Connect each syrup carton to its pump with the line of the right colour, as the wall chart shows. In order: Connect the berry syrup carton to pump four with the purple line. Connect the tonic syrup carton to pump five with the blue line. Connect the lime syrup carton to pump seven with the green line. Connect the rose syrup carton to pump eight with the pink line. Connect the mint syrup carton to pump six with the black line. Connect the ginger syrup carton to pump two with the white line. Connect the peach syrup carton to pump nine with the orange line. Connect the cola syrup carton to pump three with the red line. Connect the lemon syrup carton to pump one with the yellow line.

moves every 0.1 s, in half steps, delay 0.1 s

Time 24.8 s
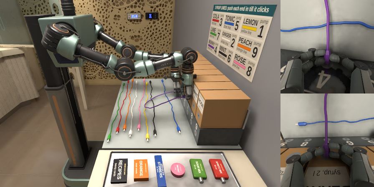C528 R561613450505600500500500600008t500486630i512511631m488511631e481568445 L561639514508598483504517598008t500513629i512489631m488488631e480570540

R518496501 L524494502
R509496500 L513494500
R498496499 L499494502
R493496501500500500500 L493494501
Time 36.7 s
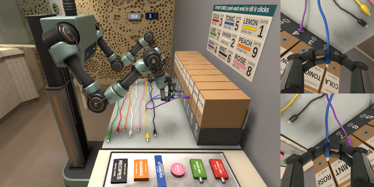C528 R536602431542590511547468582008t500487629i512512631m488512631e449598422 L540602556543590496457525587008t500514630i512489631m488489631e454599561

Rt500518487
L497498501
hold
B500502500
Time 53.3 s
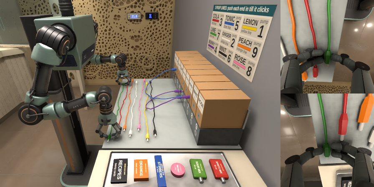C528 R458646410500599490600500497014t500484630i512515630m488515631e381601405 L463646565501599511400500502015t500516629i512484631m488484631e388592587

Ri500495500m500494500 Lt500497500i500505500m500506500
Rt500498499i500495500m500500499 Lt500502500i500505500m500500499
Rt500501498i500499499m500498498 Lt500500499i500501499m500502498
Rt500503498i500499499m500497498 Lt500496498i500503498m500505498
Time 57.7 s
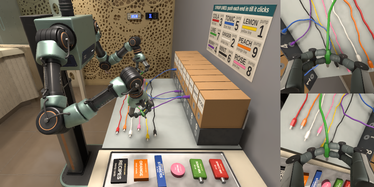C528 R503613415517591538581465547008t500486630i512511631m488511631e423591375 L507612543527594479426534557008t500514630i512489631m488489631e429602574

R601486532517438464500 L596480431507564474500
R599484531517440464500 L596480431509566480500
R601484532517440464500 L595480433513566480500
R598492532517442464500 L592482434518564480500
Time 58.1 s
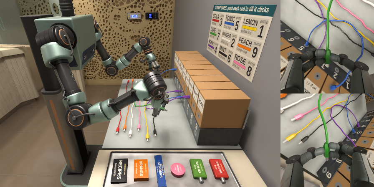C528 R528609423516578560535439571008t500486630i512511631m488511631e448593392 L531607526531590469473539588008t500514630i512489631m488489631e452601545

R580514532513452471500 L581492446523552487500
R566540533511462476500 L571502456528540499500
R543574534506478485500 L555518473535524514500
R523594533 L537528486540510524500
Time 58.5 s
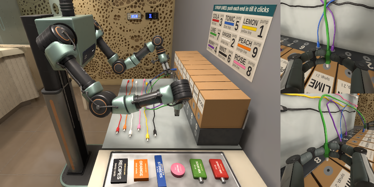C528 R544613430509570571501428570008t500486630i512511631m488511631e462587400 L547607516526593473506526596008t500514630i512489631m488489631e463593534

R512594541499500497500 L523526494538504523500
R509576546 L513518500527500517500
R507552554 L505510503515498510500
R508534561
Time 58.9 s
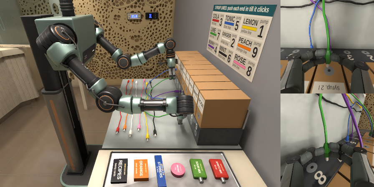C528 R549632438508568573497427569008t500486630i512511631m488511631e465587408 L553612514510599496509503600008t500514630i512489631m488489631e473582525

R506522556
R502514542 L499498502501500498500t500480486i500517488
R500506521
hold
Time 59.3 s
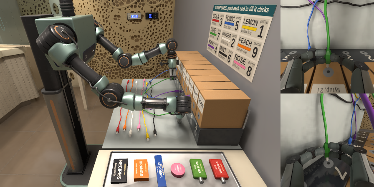C528 R551638449508569572497428569008t500486630i512511631m488511631e467587415 L553613514508600499508500600008t500514630i512489631m488489631e474581524

L497498501
hold
hold
hold
hold
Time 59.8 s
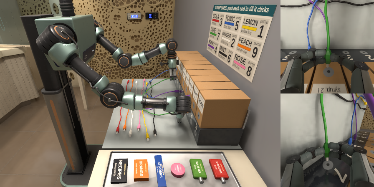C528 R551638450509569572497428569008t500486630i512511631m488511631e467587416 L553613514508600499508500600008t500514630i512489631m488489631e474581524

hold
hold
R496496503
Ri500483487 L496496500
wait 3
R507496504500500504500 L510498503500498504500
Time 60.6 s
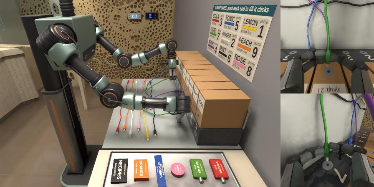C528 R551638450509569572497428569008t500486630i512511631m488511631e467587416 L553613514508600499508500600008t500514630i512489631m488489631e473581524

R518496505500500509500 L518496505501496507500
R522496505500502504500 L520496506
R518498505499506497500 L517498502499500502500
R512498502499508493500 L513496500
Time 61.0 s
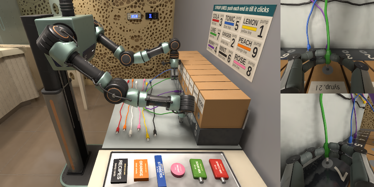C528 R555638451507569572500428569008t500486630i512511631m488511631e472582417 L557613515505600500507500600008t500514630i512489631m488489631e478576526

R509498500499506493500 L509496500
R509496500500506496500 L509498500
R509496500500504496500 L511498501
hold
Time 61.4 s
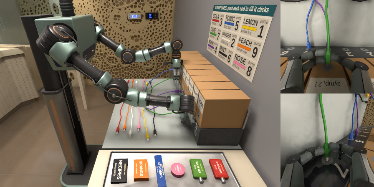C528 R557638451513569571501428569008t500486630i512511631m488511631e472582417 L560613514504600500507500600008t500514630i512489631m488489631e480573526

hold
hold
R506494497499504497500 L507496499
R514494496500506496500 L513496500499500497500
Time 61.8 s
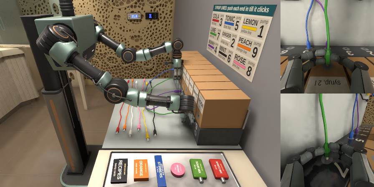C528 R558638451514569571500428569008t500486630i512511631m488511631e471582417 L560613514504600499507500600008t500514630i512489631m488489631e481572527

R519494494 L518496501
R521492495 L518496501
R523494494 L521496500
R525494495 L525496500i500517487m500517490
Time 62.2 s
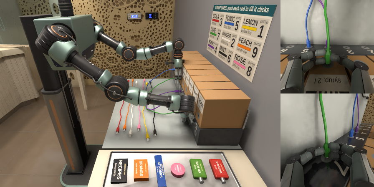C528 R559638451515568572501428569008t500486630i512511631m488511631e474579417 L562613514505600499507501600008t500514630i512489631m488489631e483569527

R525494495t500520485i500484490m500482489 L522496501
R523494494 L518496501
Lt500480485i500516489m500518489
hold
